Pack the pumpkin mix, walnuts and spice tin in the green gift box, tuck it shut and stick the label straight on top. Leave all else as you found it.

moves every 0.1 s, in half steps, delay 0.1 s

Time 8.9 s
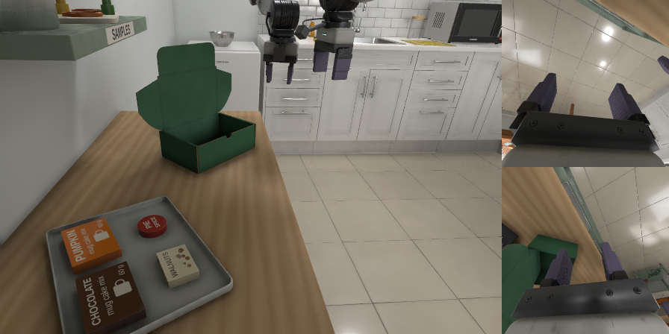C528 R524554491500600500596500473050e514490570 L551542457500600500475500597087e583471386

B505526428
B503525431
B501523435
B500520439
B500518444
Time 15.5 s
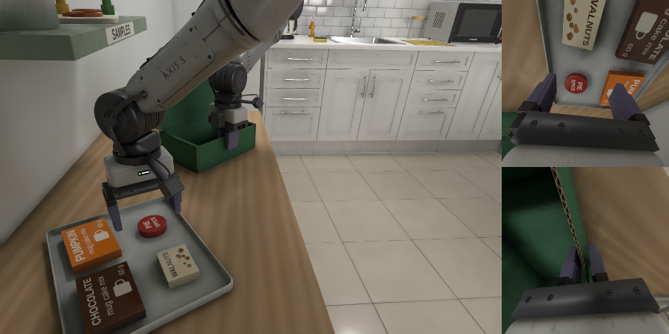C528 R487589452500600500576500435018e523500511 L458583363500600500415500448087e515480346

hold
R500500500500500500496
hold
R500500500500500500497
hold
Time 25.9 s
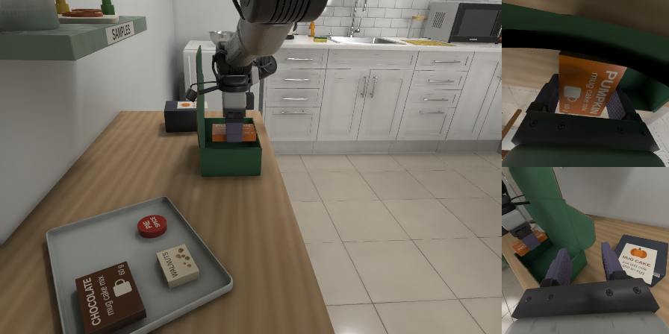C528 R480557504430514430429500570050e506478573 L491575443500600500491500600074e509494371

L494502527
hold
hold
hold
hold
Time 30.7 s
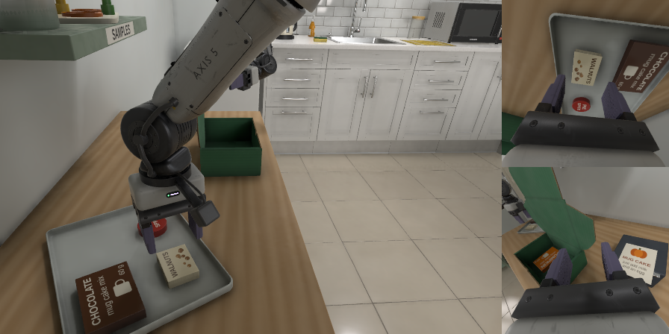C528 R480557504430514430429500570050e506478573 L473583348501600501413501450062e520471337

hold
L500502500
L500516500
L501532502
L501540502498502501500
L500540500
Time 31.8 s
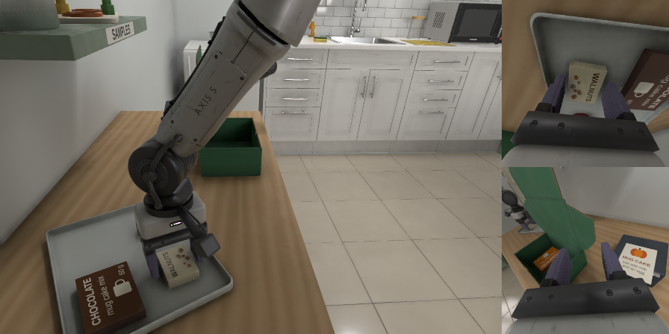C528 R480557504430514430429500570050e506478573 L473597348500600500413500451062e514480346

L500506500
hold
L502500499500500500485
hold
hold
hold
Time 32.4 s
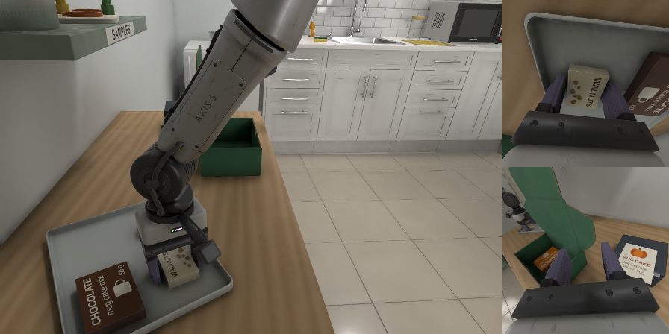C528 R480557504430514430429500570050e506478573 L473598348500600500413500451062e514481347

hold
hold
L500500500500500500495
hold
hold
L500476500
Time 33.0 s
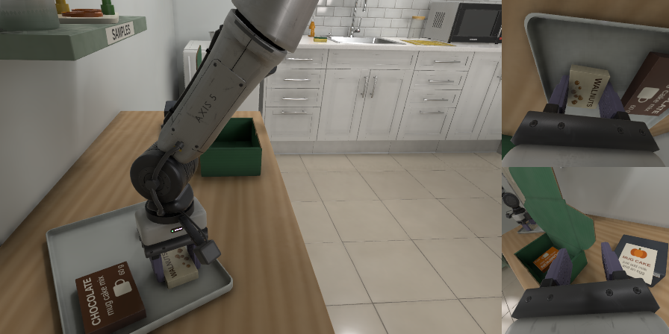C528 R480557504430514430429500570050e506478573 L473598348500600500413500451049e514481347

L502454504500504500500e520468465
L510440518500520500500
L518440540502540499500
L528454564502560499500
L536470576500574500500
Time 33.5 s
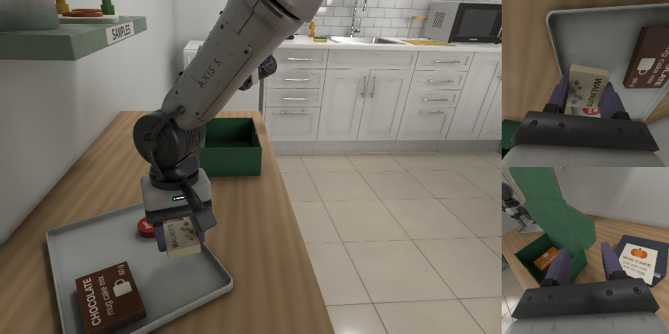C528 R480558504430514429429500570050e506478573 L476584356500600500403500476050e520472338

L538476582500580500500
L538478582502580499500e491490489
L537480580502580499500e483496490
L535482581500582500500
L539482583500582500500
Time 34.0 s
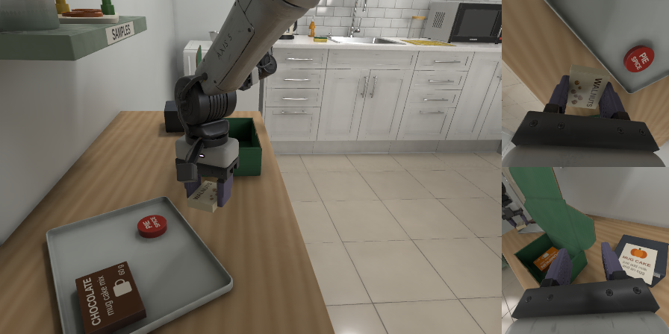C528 R480558504430514430429500570050e506478573 L486578377500600500412500548049e519470336

L538484582500580500500
L536486582500580500500
L536488587502580499500e474526520
L532490602501574497500e474536535
L522490615499566498500e479548553
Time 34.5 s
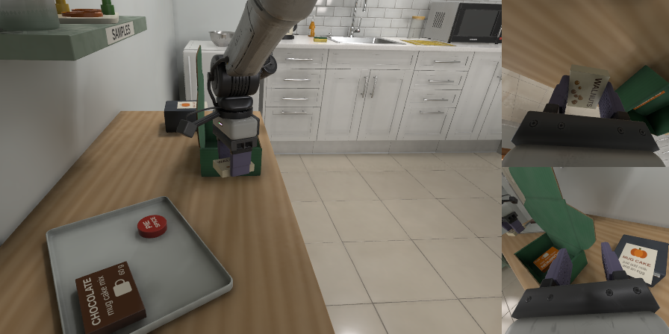C528 R480558504430514430429500570050e506478573 L495575400500600500467500594049e514476341

L509494625500548500500e485556570
L496498626500528500500e490558581
L487502624500512500500e492556591
L482502624
L480504623
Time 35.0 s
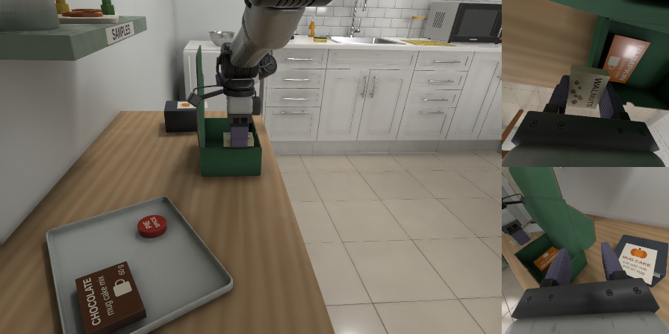C528 R480557504430514430429500570050e506478573 L494574433500600500491500600049e511491363

L478504623
L478502619e483534606
L481502611e480526598
L485502585
L492500556
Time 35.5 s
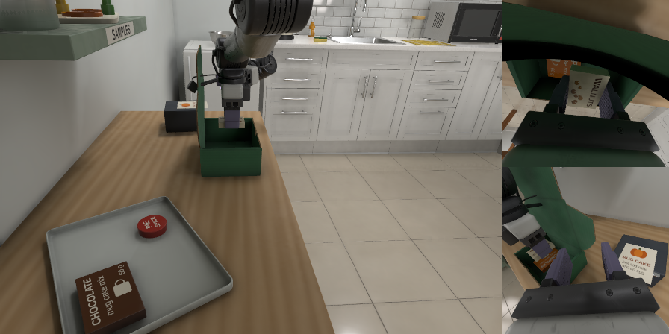C528 R480557504430514430429500570050e506478573 L489575463500600500491500600049e508499389

L496500526
hold
L500500500
hold
L500504500
L499524498
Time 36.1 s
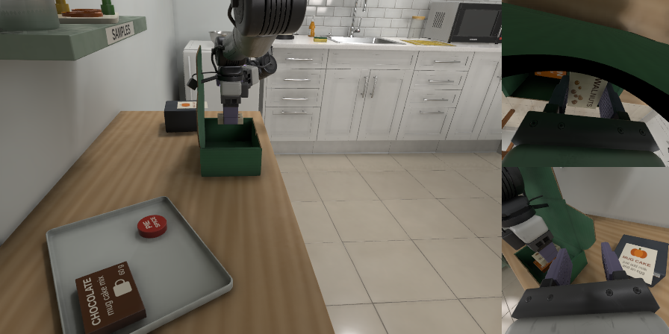C528 R480557504430514430429500570050e506478573 L488575466500600500491500600049e507499393

L497548499
L496568500
L495576502
L496564500
L497546499
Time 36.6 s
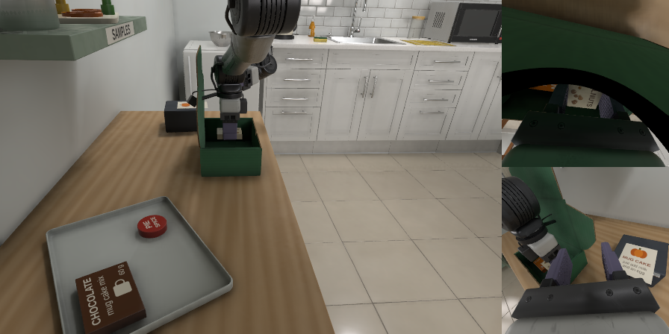C528 R480557504430514430429500570050e506478573 L487591466500600500491500600049e505500401

L499534498
L500528500500500500512
L500516500
hold
hold
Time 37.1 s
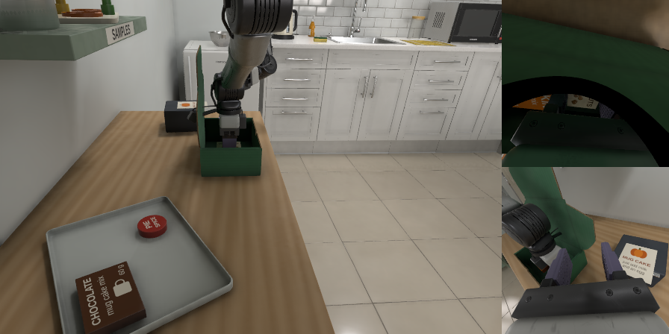C528 R480557504430514430429500570050e506478573 L487598466500600500491500600058e503500405

hold
hold
L502478499e498500481
L502452499
L502428499
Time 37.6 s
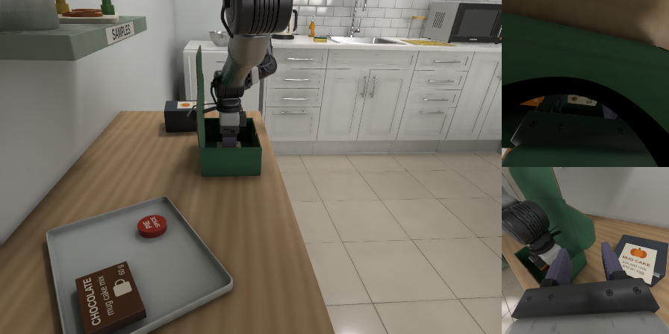C528 R480557504430514430429500570050e506478573 L487593466500600500491500600061e503500401

L505414498500500500505
L506410489
L510418467e513492435
L515450424
L520482382
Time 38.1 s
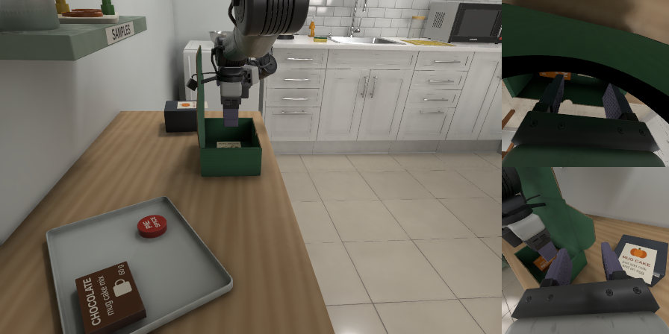C528 R480557504430514429429500570050e506478573 L489573459500600500491500600066e508498384

L525500358
L526502355e512454374
L524504356e504446380
L519506354
L500508356
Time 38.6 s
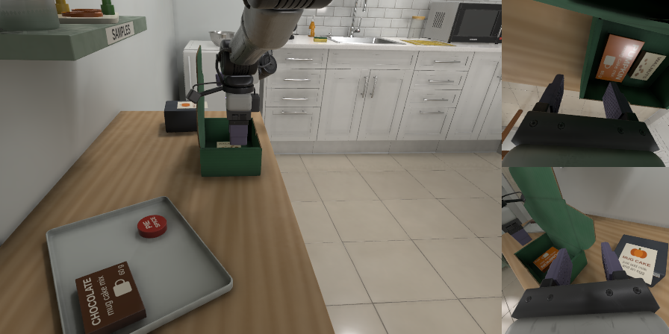C528 R480557504430514429429500570050e506478573 L496573421500600500491500600066e512485353

L475512363
L436516380
L407520397e432466454
L388522409
L385524413
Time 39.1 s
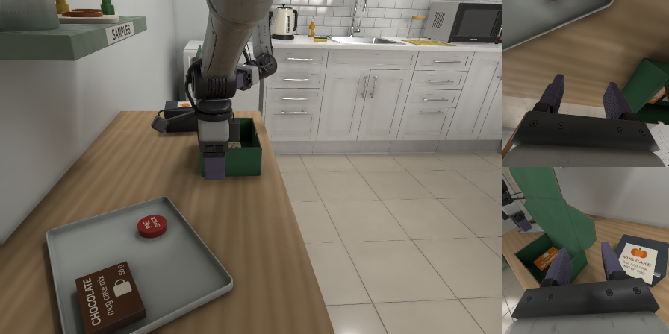C528 R480557504430514430429500570050e506478573 L475578388500600500491500600066e499474336

L395522420
L406520430
L427514449
L452510466
L480504485
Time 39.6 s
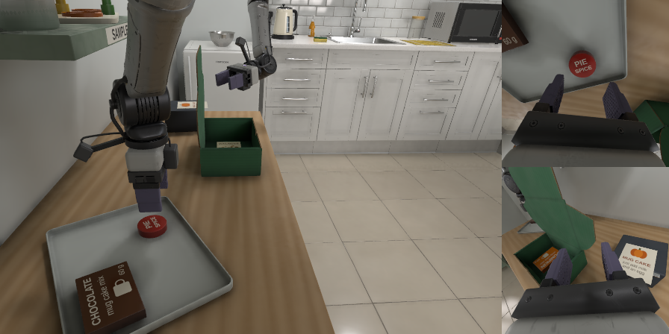C528 R480557504430514430429500570050e506478573 L456582374500600500491500600066e487471335

L495502493
L500500500
hold
hold
hold
L502518499
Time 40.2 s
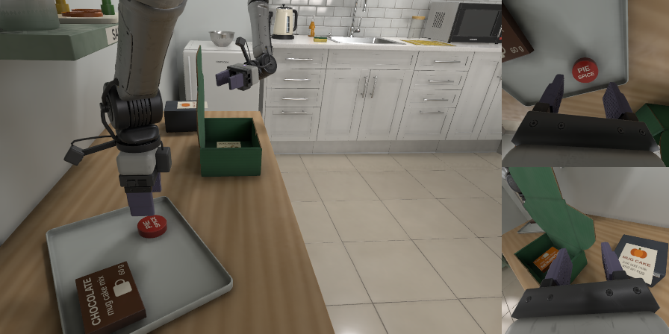C528 R480558504430514430429500570050e506478573 L456583373500600500491500600066e486471335

L502534499
L500542500
L500540500
L499538498
L500534500
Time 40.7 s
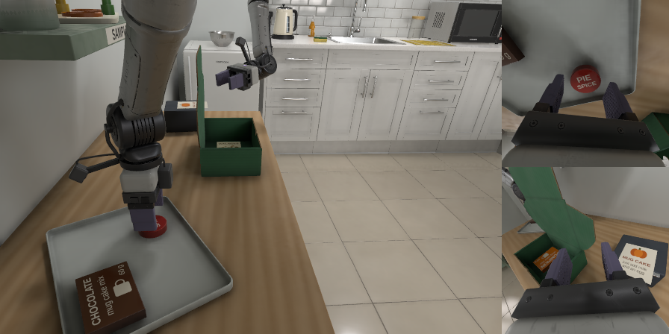C528 R480557504430514430429500570050e506478573 L456593373500600500491500600066e486477341

L500530500
L500526500
L502516499
hold
hold
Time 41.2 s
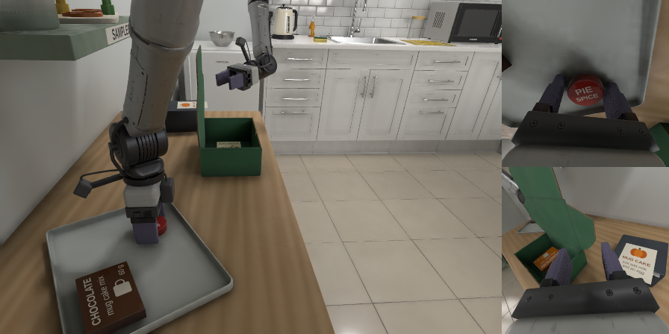C528 R480557504430514430429500570050e506478573 L456598373500600500491500600066e486480346

L500500500500500500485
hold
hold
hold
hold
L498498501500500500496
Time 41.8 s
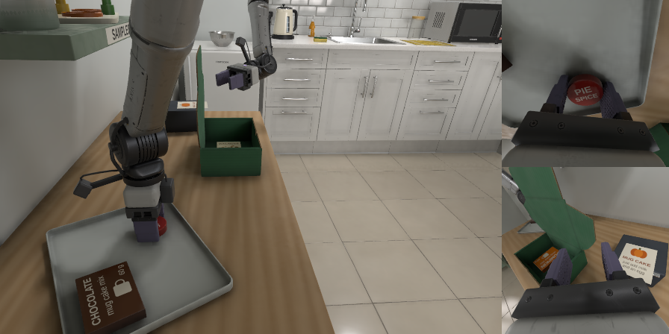C528 R480557504430514430429500570050e506478573 L456598373500600500491500600053e486481346

hold
L500500500
hold
hold
hold
L500476500
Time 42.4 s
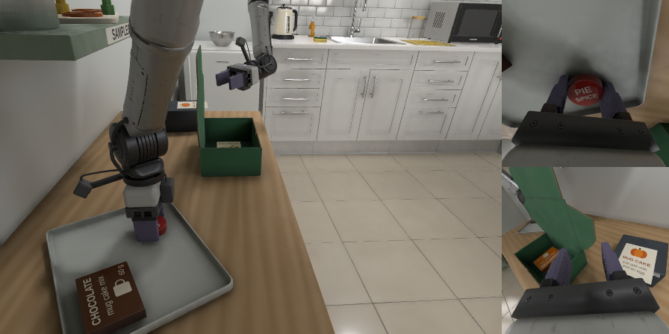C528 R480557504430514430429500570050e506478573 L456598373500600500491500600053e486481346

L504452505
L522438515e510464454
L545436533
L574444555
L594456570
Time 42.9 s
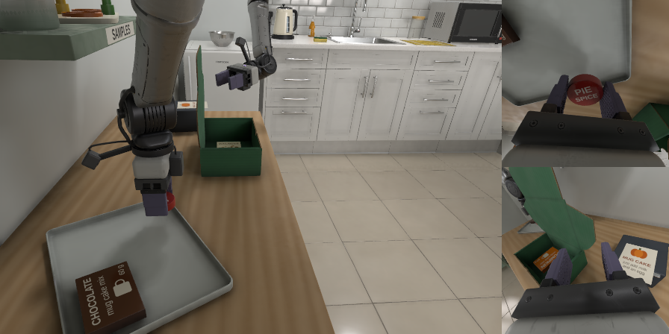C528 R480557504430514430429500570050e506478573 L464583379500600500491500600053e491473336

L604466579
L605470580
L602474584
L594480590
L568486605e543538553
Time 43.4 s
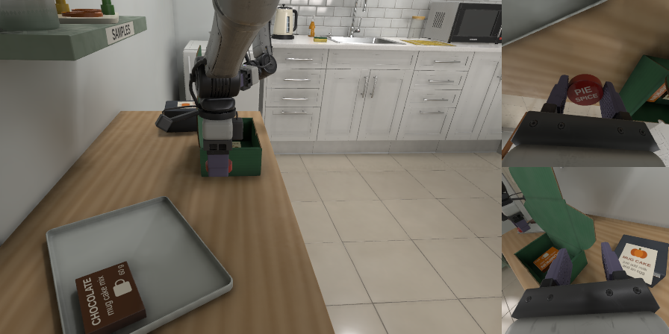C528 R480558504430514429429500570050e506478573 L491576401500600500491500600053e508477341

L539492618e524550570
L505498625
L487502624
L478504619
L477504611
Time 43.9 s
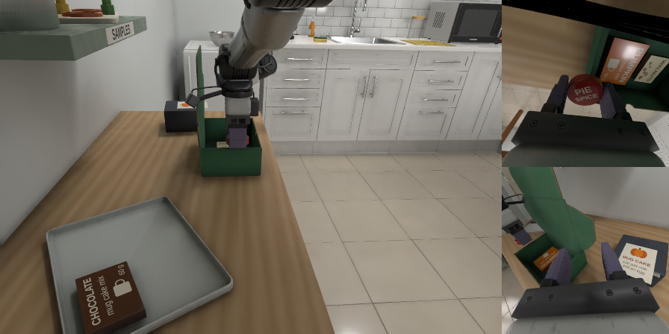C528 R480557504430514430429500570050e506478573 L493575433500600500491500600053e511491363

L482504584
L487502556e486518548
L494500527
hold
hold
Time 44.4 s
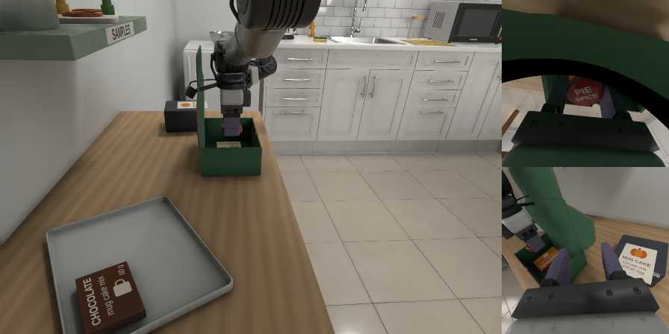C528 R480557504430514430429500570050e506478573 L490575447500600500491500600053e509496375

hold
hold
hold
L499520498
L497542499
L496556500
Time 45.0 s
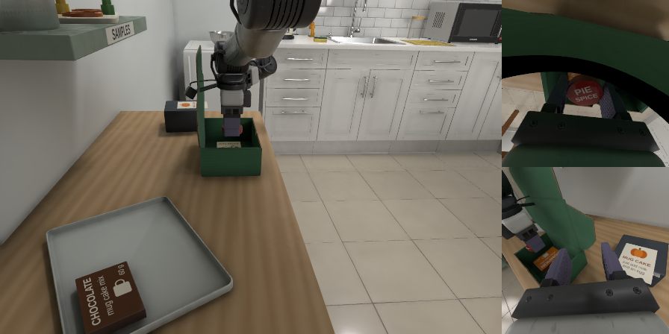C528 R480558504430514430429500570050e506478573 L490578446500600500491500600053e509496376

L495560502
L496550500
L498536501
L500528500
L500524500500500500512
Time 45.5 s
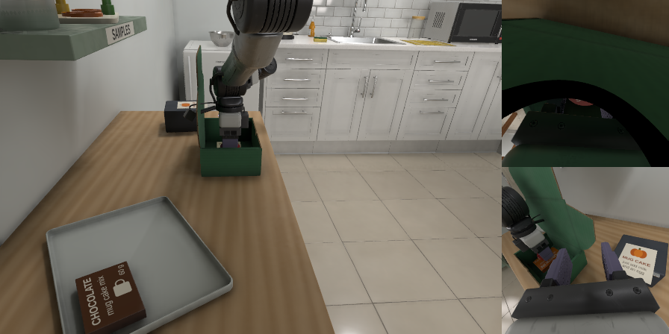C528 R480557504430514430429500570050e506478573 L489591446500600500491500600053e507498383

L500512500
hold
hold
hold
hold
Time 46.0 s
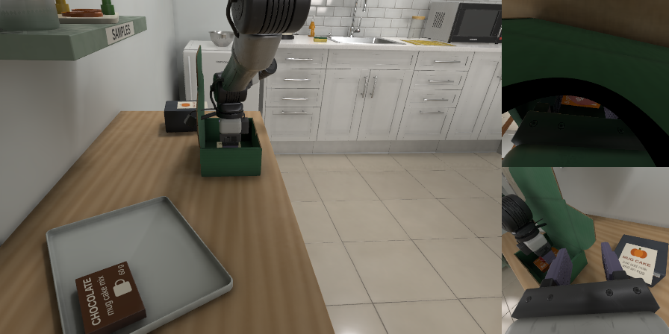C528 R480557504430514430429500570050e506478573 L489593446500600500491500600065e507498384

L502478499
L503452501e502492471
L504428500e505490461
L506414499501502502485
L509410490502506510500
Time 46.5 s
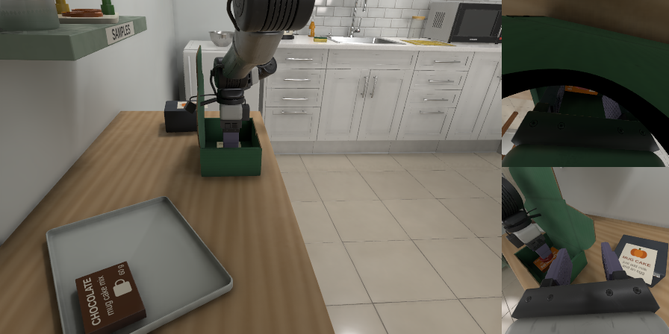C528 R480557504430514430429500570050e506478573 L490580446499600500491500600065e509496376

L507416475506512524500
L507432456512522543500
L508444444517528558500e528452405
L506454438517532564500e524446406
R499500498 L499458437519534568500e521444414
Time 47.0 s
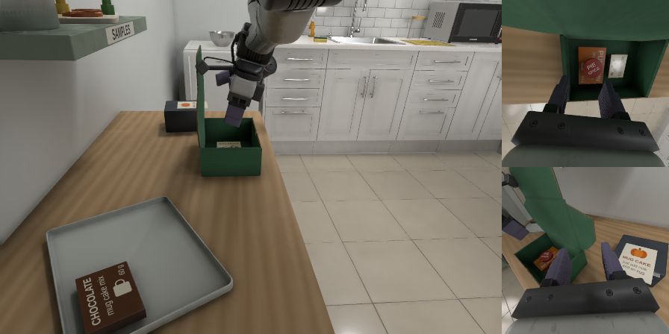C528 R480557504431514429429500570050e506478573 L491562435462591514513490599050e516486355

R490502491 L488466438519534568500e513448425
R481504482 L479472437519534568500e497456438
R474504476 L466480437516534567500e477466453
R472506477 L458488440517534564500
R475506478 L461492452515530554500
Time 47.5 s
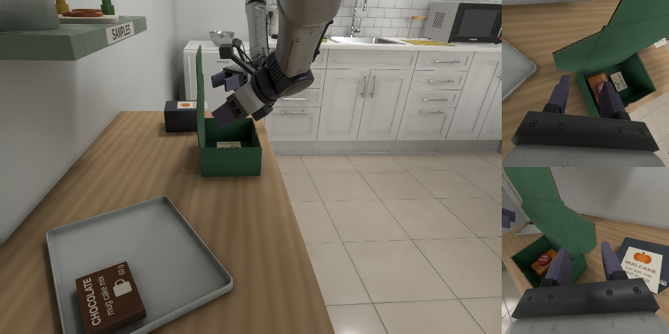C528 R476559499430514430429500570050e504480570 L485556418426552544548494588050e513475340

R479504481 L469494465511522541500
L486496482508512523500
R497500499
L500500500
R500500500
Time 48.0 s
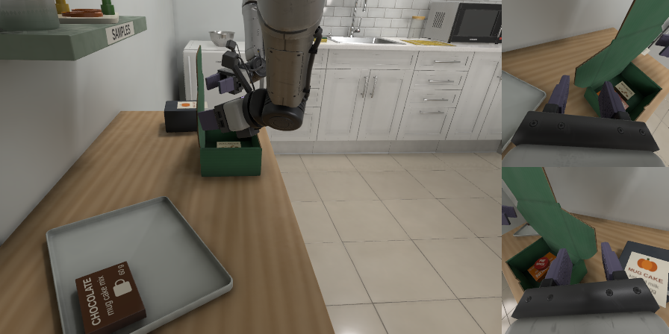C528 R473559497430514430429500570050e503481568 L481555413423534554558499582050e508475338

hold
hold
R488502488 L487506510
R473506475 L473512518498498501500
R464506468 L463514525
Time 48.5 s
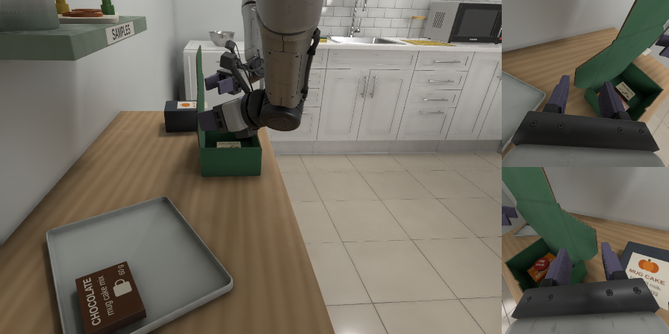C528 R471560494430514430429500570050e501482566 L478556415423534554557500582050e507477340

R467506469500500500495 L465514524500500500495
R475504474 L472512521
R480504480 L479510516
R491502489 L489506509
R496502495500500500495 L495504502500498500495
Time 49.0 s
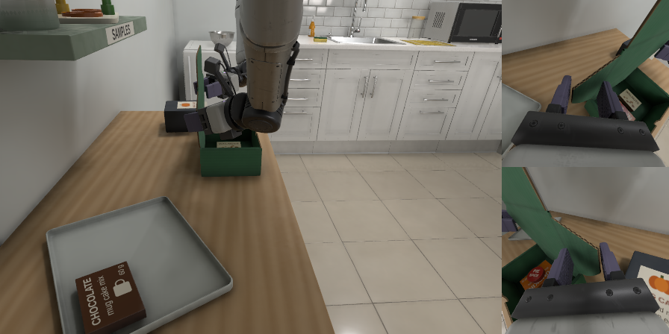C528 R464561488430514430429500570045e498484562 L471559420423534554557500582045e505480344

R503500501500506500500 L504502498500494500500
R508500503500512500495 L510500498500488500495
R515500504500518500500 L517500499500482500500
R519500503502522499495 L519500503499478498495
R522502501504526494500 L521500504498476495500
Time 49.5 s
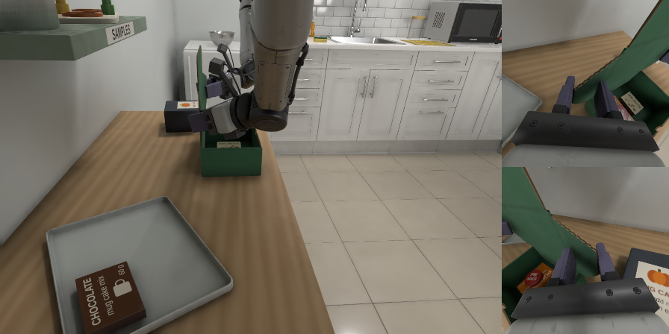C528 R466561489423514438438500578032e504485562 L474560419417534544546500589031e510481346

R525504498507528490495 L523502507496474491495
R526504495512528482500e537506504 L525502511494472481500
R526506491516528471495 L524504516491472474495
R526506489518528461500 L523504518489472465500
R527508486517528455495 L521506519491472460495
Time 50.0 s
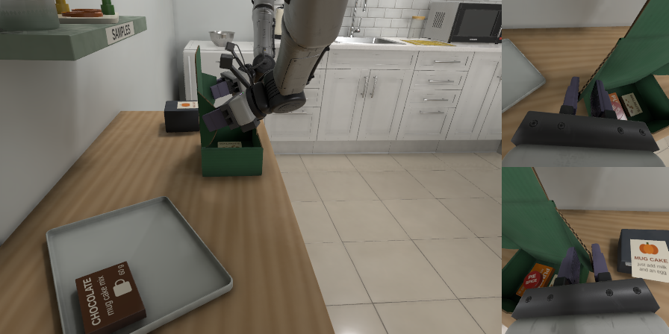C528 R473562488415537463460500592023e514487563 L480560422417552520523500597022e522482351

R525508482517526453500 L519506522492472458500
R522508480515526454495 L515506524495472459495
R518506477512526458500e501512478 L511506526497472464500e514514533
R513504475508526464496 L509506526500474470496
R507504477504522474500 L502506523499478478500
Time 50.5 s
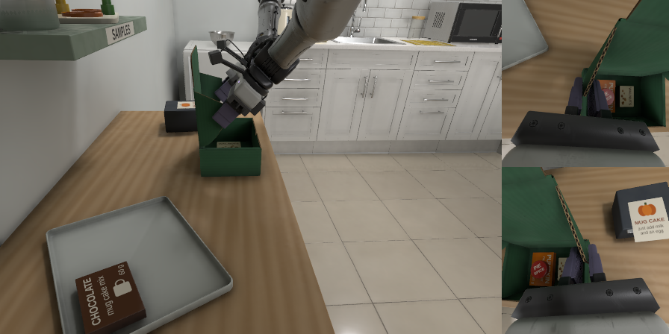C528 R478564484430570488483500599010e518489559 L484562427437578499498500600009e528485359

R505502482502520484497 L500504520500482485497
R505502487500514491500 L500502515500486491500
R502500490501508497497 L501500506501492497497
L501500502500496500500
R500500500500502500500
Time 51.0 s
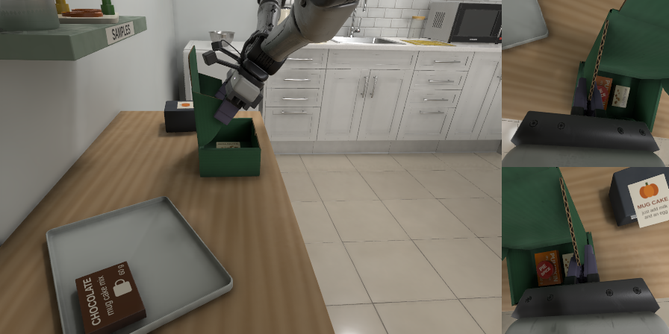C528 R479564480434575496494500600003e519492554 L484562430443582493487500599002e530487364

L501500502500500500505
hold
R500500500500500500505
hold
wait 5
R503504501499500507500 L504504500501500506500
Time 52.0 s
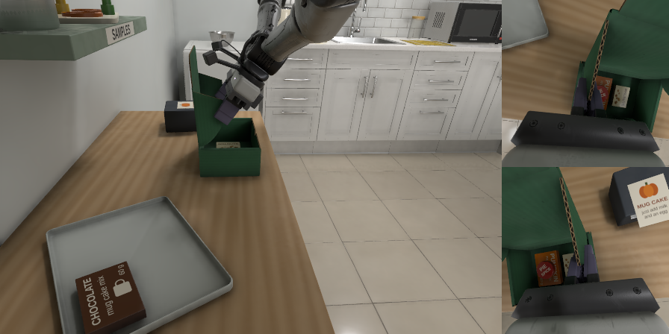C528 R479564480434575496494500600003e519492554 L484562431443582493487500599003e530487364

R509508500498500516500 L510508502498500516500
R516512502498500525500 L516514502498498525500
R518516501497502532500 L521518502497498532500
R518520501496502537500 L520520500496500537500
R518520501496500537500 L518522501496500537500
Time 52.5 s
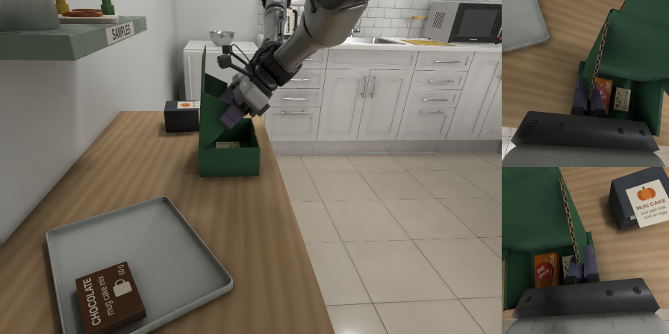C528 R482567481420560495494501600003e524494550 L488566431427568491487499599003e533488370

R516522502498500536500 L516524502496500537500
R513520501497500534500 L514522502497500534500
R511518500498500529500 L513520501498500529500
R507516501498500525500 L509518500498500525500
R504512500499500518500 L504512500499500518500
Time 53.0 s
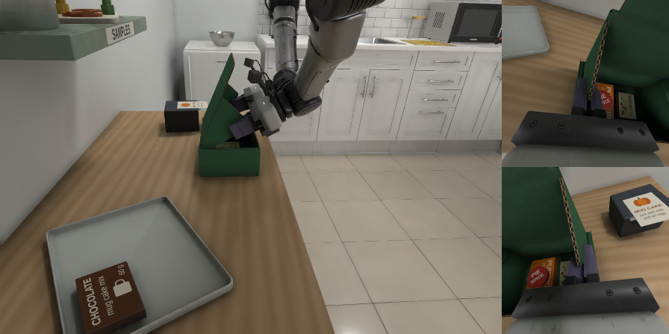C528 R486573481406533493493502600003e527497538 L492571431410542490488498599003e532492382

R502506499499500512500 L503506501499500512511
R502502499
hold
hold
hold
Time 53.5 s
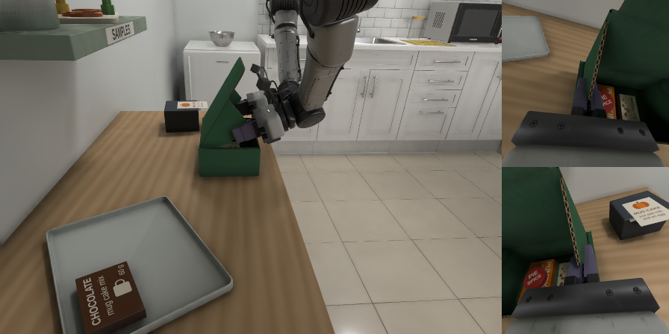C528 R486574481404526493493502600003e527498535 L492572431407536489488498599007e531493385

hold
hold
hold
L521494502
L544484505499500498534
L562468508496506495500
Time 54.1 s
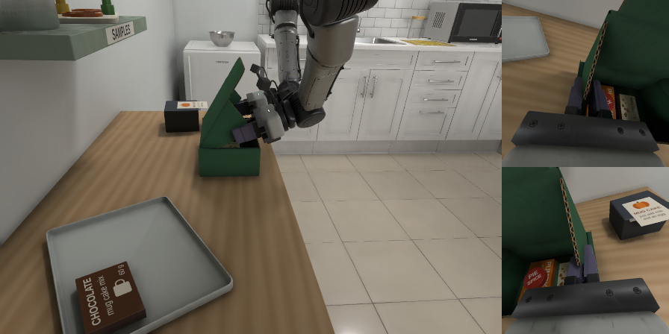C528 R486574481404526493493502600003e527498535 L495571432407536489488498599014e534492384

L561452510487514490500
L549432511471530480500
L532414514459546472500e524456404
L521408513453552468500e515454404
L518408512451554467500e512454418
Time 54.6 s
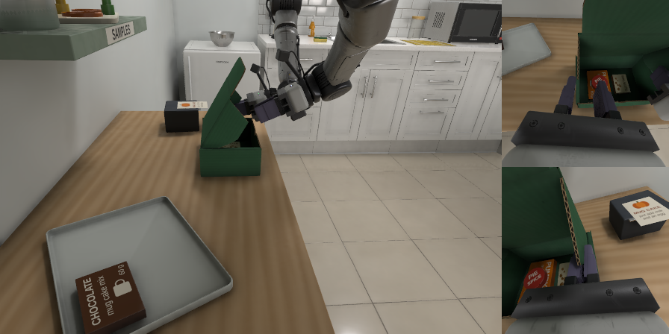C528 R486574481404526493493502600003e527498536 L507555435414550502515521597041e542482366

L520410515452554464500e513456435
L515412515452554464500e510464452
L493422525452554466500e499488478
L467440534452554466500e484516509
L434460549452554466500e465548546
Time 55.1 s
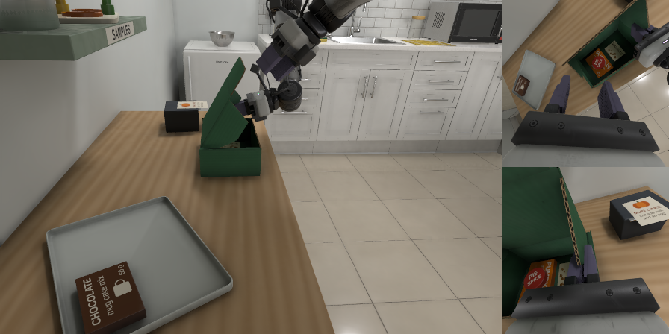C528 R486574481404526493493502600003e527498536 L509532440439578510566543561048e542476357

L415476559453552468500e446568576
L412488558459548472500e435572592
L422500552465540476500e434562588
L441522535476526484500e445544564
L460542522488512492500
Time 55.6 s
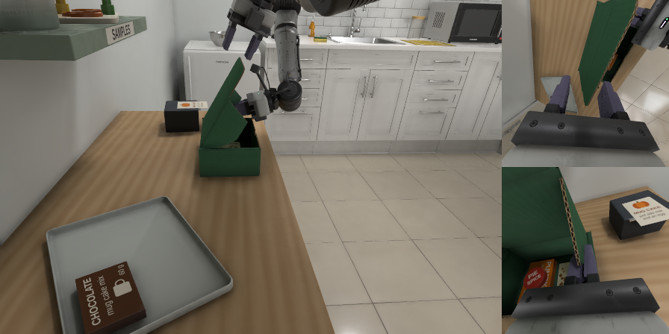C528 R486574481404526493493502600003e527498535 L489528453464593499592536513048e527492377

L476548510
L484540507
L490524502500500500500
hold
L500500500
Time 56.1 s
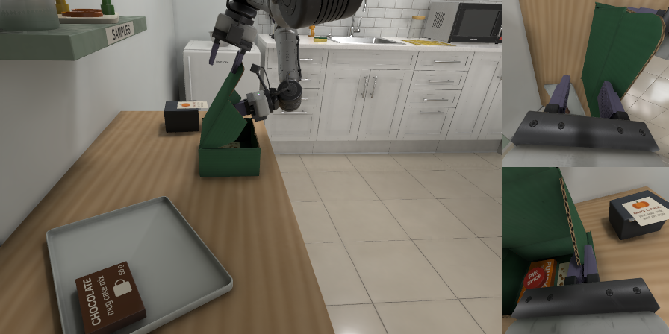C528 R486574481404526493493502600003e527498536 L483538456466594497593534509048e523494379

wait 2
L502502499
L506502499501502497500
L513508499501502493500
L515516500500502489500
L518522501500500489500
